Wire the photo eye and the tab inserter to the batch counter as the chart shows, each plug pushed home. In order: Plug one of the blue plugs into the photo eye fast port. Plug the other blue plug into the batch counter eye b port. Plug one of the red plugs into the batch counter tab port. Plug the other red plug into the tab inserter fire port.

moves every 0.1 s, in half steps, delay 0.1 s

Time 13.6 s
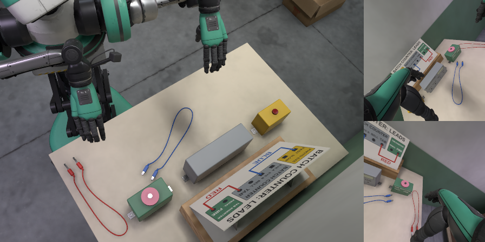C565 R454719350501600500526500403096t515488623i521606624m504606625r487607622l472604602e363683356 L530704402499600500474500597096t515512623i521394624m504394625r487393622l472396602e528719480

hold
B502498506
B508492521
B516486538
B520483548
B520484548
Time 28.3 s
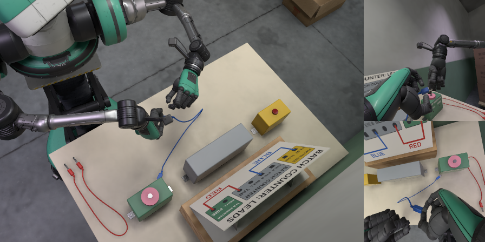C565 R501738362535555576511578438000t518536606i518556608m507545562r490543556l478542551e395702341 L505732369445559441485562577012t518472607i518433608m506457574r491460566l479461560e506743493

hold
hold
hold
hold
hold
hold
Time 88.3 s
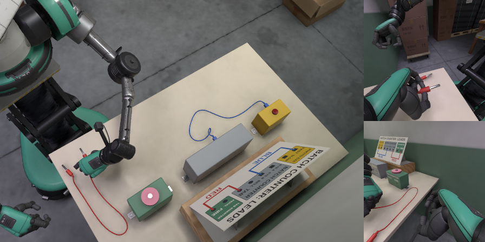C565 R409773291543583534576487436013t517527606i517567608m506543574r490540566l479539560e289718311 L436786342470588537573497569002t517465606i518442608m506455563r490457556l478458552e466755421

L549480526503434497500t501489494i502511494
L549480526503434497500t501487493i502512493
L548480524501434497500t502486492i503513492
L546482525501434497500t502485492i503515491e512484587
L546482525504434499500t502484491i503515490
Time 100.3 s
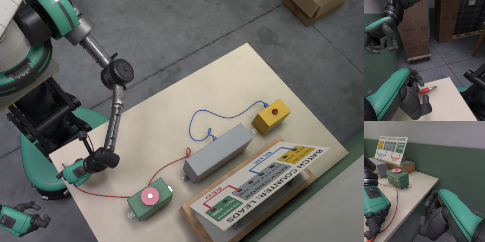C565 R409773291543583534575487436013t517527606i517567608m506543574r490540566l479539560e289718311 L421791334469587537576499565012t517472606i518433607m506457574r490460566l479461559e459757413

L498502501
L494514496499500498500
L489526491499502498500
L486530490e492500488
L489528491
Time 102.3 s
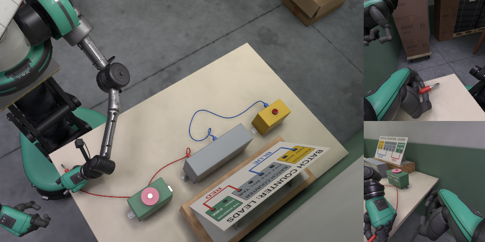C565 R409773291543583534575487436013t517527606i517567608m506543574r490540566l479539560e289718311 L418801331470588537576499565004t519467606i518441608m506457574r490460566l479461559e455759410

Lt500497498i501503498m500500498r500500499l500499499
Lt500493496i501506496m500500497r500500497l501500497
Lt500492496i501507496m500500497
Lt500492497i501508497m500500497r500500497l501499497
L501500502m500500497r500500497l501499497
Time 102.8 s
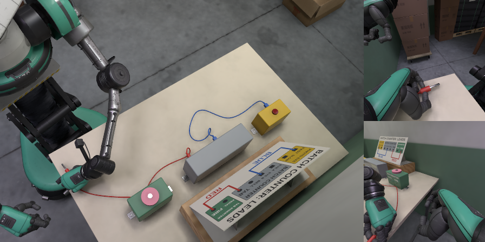C565 R409773291543583534575487436013t517527606i517567608m506543574r490540566l479539560e289718311 L418802331470588537576499565001t519466605i519442606m506457571r490460563l479461557e455759410

L501492502m500500497
L501486502t500492497m500500497r500500497l500500498
L500480500t500493497i501506497m500500497r500499497l500500498
L500472500t500496498i501504498m500500497l500500498
L500462500t500497499i500503499m500500497r500499498l500499498
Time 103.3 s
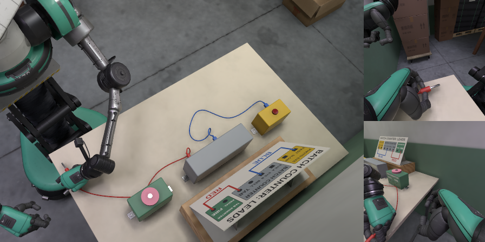C565 R409773291543583534575487436013t517527606i517567608m506543574r490540566l479539560e289718311 L418799331470588537576498565001t518466606i518442607m506457567r490460559l479460554e455758410

L500458500m500499498
L501462502r500499499
L500472500i501504498
hold
L500496500
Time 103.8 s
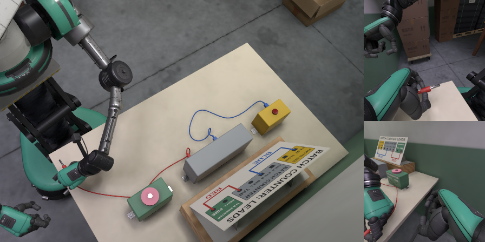C565 R409773291543583534575487436013t517527606i517567608m506543574r490540566l479539560e289718311 L418790331470588537576498565002t518466606i518442608m506456564r490458557l479459552e457756410

hold
hold
L509496503502488499500t501495498i501506497r499499500
L519490506502472499500t501493497i501507496r499499499l500499500
L529484511502454499500t501492497i501508496m500499499l500499499
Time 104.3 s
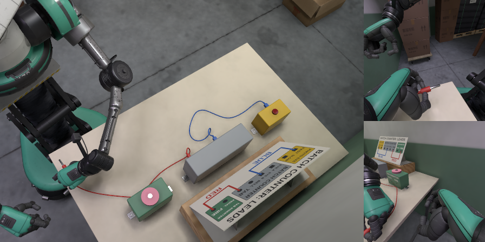C565 R409773291543583534575487436013t517527606i517567608m506543574r490540566l479539560e289718311 L418789331469588537574498567002t518466606i519442608m506456564r490458557l479459552e458756411

L536480513504442499500r500499499
L539480515506436498500t501491496i501509496e536504577
L539480515504436499500t501490495i502510495
L539480515504436499500t502488494i503512493
L537478515504436501500t502486493i503513492
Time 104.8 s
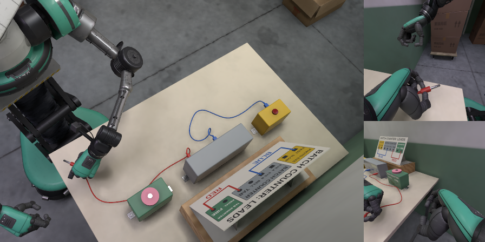C565 R409773291543583534576487436013t517527606i517567608m506543574r490540566l479539560e289718311 L428784334455588517525494597002t518466606i519443608m506455563r490457556l478458551e468758433

L535478516504436501500t502485492i501515491
L535480516504436501500t503483490i498515489
L534480514504436501500i502515490
L534480514505436503500
L532480515505436503500t503484491
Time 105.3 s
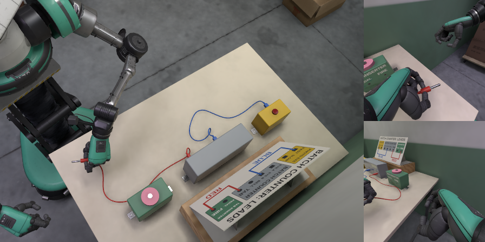C565 R409773291543583534575487436013t517527606i517567608m506543574r490540566l479539560e289718311 L437779337453588494471491595001t518465606i519443608m506455563r490457556l478458551e470758444

L532480515505436503500
L532480515503434503500
L532482513503434503500
L532490506503436503500e495506478
L534500499503436503500
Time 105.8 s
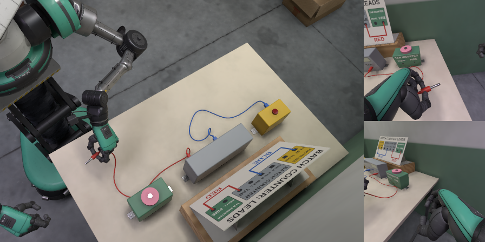C565 R409773291543583534575487436013t517527606i517567608m506543574r490540566l479539560e289718311 L446774340462587469422488561001t519465606i519443608m506455563r490457556l478458551e469759447

L533512491503436503500
L533524485504434505500
L535532478504434505500
L534538474503434503500e472516440
L533540472501436504500e469512439
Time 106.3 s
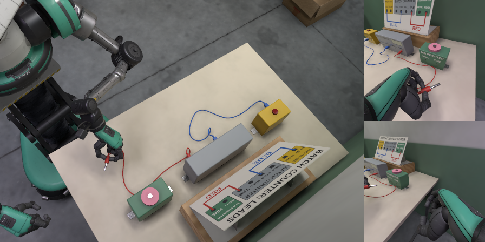C565 R409773291543583534575487436013t517527606i517567608m506543574r490540566l479539560e289718311 L457777336483586453401484506001t519465606i519443608m506455563r490457556l478458551e464764436

L533540472501436504500e464510436
L533540472501436504500e462508435
L533536472499440504500
L530532469499454503500
L527526466499472503500
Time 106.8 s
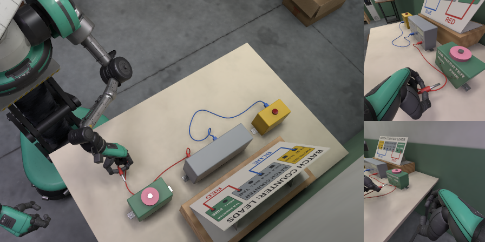C565 R409773291543583534575487436013t517527606i517567608m506543574r490540566l479539560e289718311 L467787329509586450415480451001t519465606i519443608m506455563r490457556l478458551e455766420

L522522465
L518518471
L511510482
hold
Lt502486493i503514492
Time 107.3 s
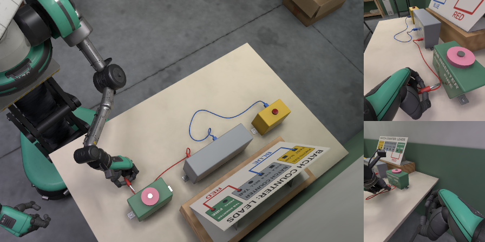C565 R409773291543583534575487436013t517527606i517567608m506543574r490540566l479539560e289718311 L473793321514586451422479441001t519465606i519443608m506455563r490457556l478458551e451764412

Lt502490496i502510495m500500499r500499499
Lt501493497i501507496
L500500500r500500499
L506500492505506503500
L511500484509512508500
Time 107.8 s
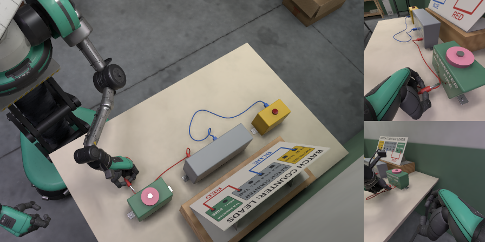C565 R409773291543583534575487436013t517527606i517567608m506543574r490540566l479539560e289718311 L473793321514586451422479441002t519466606i518443608m506455562r490456555l478458551e451764412

L511498484509512508500
L511498488
L508500491
L506498494
L503498495
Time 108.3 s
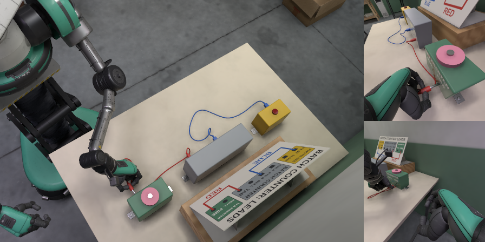C565 R409773291543583534575487436013t517527606i517567608m506543574r490540566l479539560e289718311 L475793317507589455419479445002t519466606i518443608m506455562r490457555l478458551e451761409

hold
L500500500
hold
hold
L503500497
L504500494i502508495m500500501
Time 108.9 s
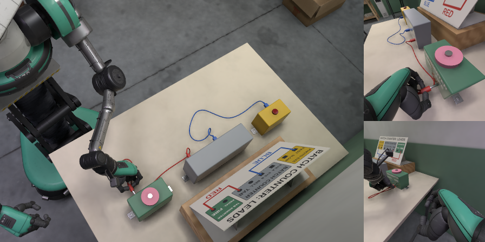C565 R409773291543583534575487436013t517527606i517567608m506543574r490540566l479539560e289718311 L475793317508589455419479445002t519466606i518443608m506455562r490457555l478458551e451761408

L506500494
L506500494
L506498494500498500500
L508498491t502490496i502510494
L507498489500498500500t502488495i502512493
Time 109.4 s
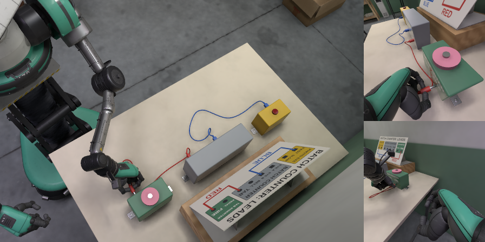C565 R409773291543583534575487436013t517527606i517567608m506543574r490540566l479539560e289718311 L477793315508589455420479444002t518466606i519443607m506455563r490457555l478458551e451760407

L508498487500498500500t503487494i502513492
L508498487t503485493i501516490
L507498489t503483491i502517488
L509498489i504517489
L511498488500498500500
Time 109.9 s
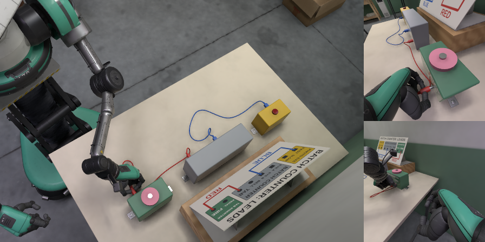C565 R409773291543583534575487436013t517527606i517567608m506543574r490540566l479539560e289718311 L478793314508589455420479443001t518465606i519443607m506455563r490457555l478458551e450759405

L512498485t504483491
L511498484
L513500483
L512500485
L511498488
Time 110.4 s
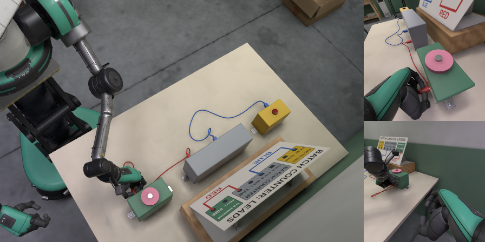C565 R409773291543583534575487436013t517527606i517567608m506543574r490540566l479539560e289718311 L479793311509589456421479443001t517465606i518443607m506455563r490457555l478458551e449757402

L511498488
hold
Lt503482490
hold
hold
L503500497500504500500e508496504
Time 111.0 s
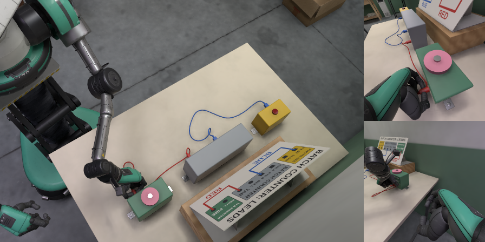C565 R409773291543583534575487436013t517527606i517567608m506543574r490540566l479539560e289718311 L480793311509589456421479443001t516465605i518443608m506455563r490457555l478458551e449756402

L499500503500506500500e513502513
L495500504
L495502504500502500500
L498500501
L501500497
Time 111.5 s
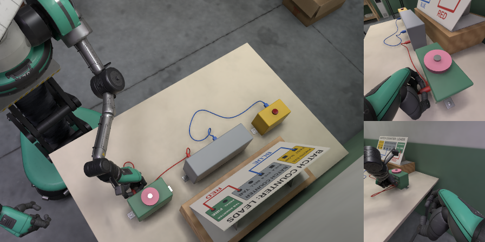C565 R409773291543583534575487436013t517527606i517567608m506543574r490540566l479539560e289718310 L479793311508589455419479445001t517465606i518443608m506455563r490457555l478458551e451757403

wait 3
Lt502487493i503513492
Lt501495498i501505498
Lt500501500i500499500
Lt500501500
L500500500t500502500i500498500
Lt500503500i500498500
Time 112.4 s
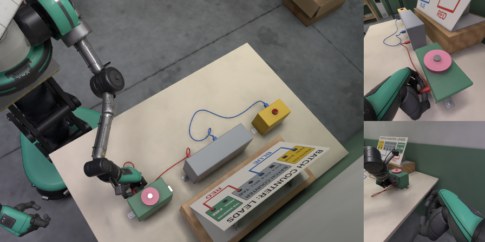C565 R409773291543583534575487436013t517527606i517567608m506543574r490540566l479539560e289718311 L479793311508589455419479445003t517466606i518441608m506455563r490457555l478458551e450756403

Lt500505500i499495500m500501502r500501501l500501501
Lt500505501i499494500m500501505r500503503
Lt501502501i500496500m500500506r500501505l501502505
Lt501500500m500500506r500501504l501501504
L500496500t501502500i500497500m500500506r500501507l501501506
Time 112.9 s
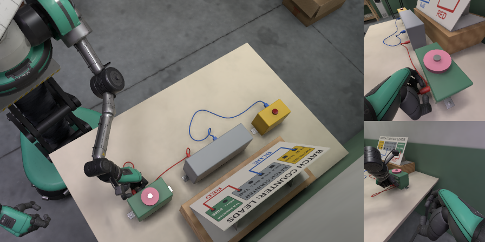C565 R409773291543583534575487436013t517527606i517567608m506543574r490540566l479539560e289718311 L479793311508589455419479445012t517472607i518435608m506455568r490459559l478460553e450756403

L501480504t499508501i498492500m500501505r500501505
L504462511500502500500t499510500i498490499r500500505l500501504
L499450530500510500500t499508500r500500502l500500502
L491446549500518500500l500500501e538508551
L481438571500524500500i500499500e557500570
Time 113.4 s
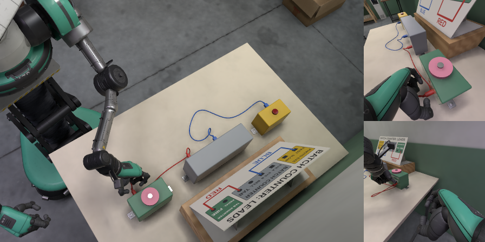C565 R409773291543583534575487436013t517527606i517567608m506543574r490540566l479539560e289718311 L479784315506589455417479449025t516481607i516425607m506456574r490460566l479461559e453757406

L476432586500530500500e559498582
L474430593502534499500e549498585
L473428591503536501500e539496580
L475432584503534501500e531494570
L478442575503530501500e533482563
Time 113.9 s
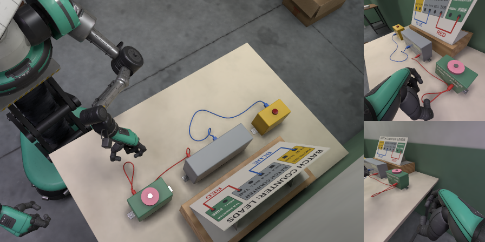C565 R409773291543583534575487436013t517527606i517567608m506543574r490540566l479539560e289718311 L472766338493589455405480475026t516482607i516424607m506456574r490460566l479461559e467756426

L483454558502522499500e534470552
L488468540500516500500e528466539
L494484521501508502500e516478522
L498494507
hold
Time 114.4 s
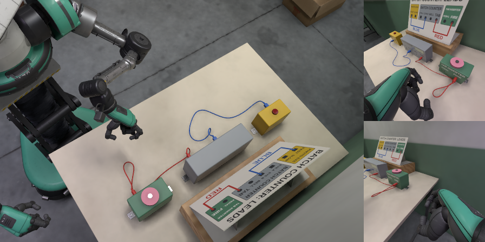C565 R409773291543583534575487436013t517527606i517567608m506543574r490540566l479539560e289718311 L469757350487589457403480489026t516482607i516424607m506456574r490460566l479461559e474751439

hold
hold
hold
hold
hold
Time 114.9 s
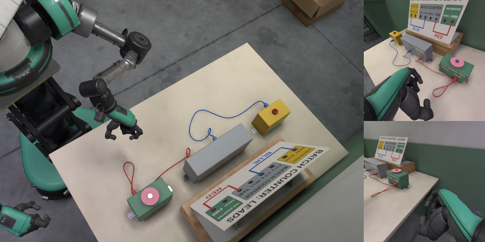C565 R409773291543583534575487436013t517527606i517567608m506543574r490540566l479539560e289718311 L469757349486589457403480489026t516482607i516424607m506456574r490460566l479461559e474751439

hold
hold
hold
hold
hold
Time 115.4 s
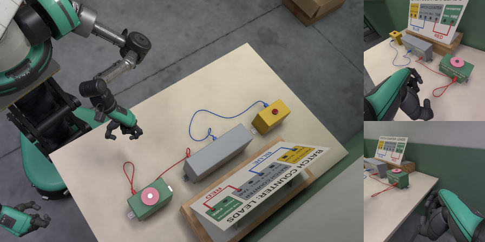C565 R409773291543583534575487436013t517527606i517567608m506543574r490540566l479539560e289718311 L469757349486589457403480489026t516482607i516424607m506456574r490460566l479461559e474751439

done
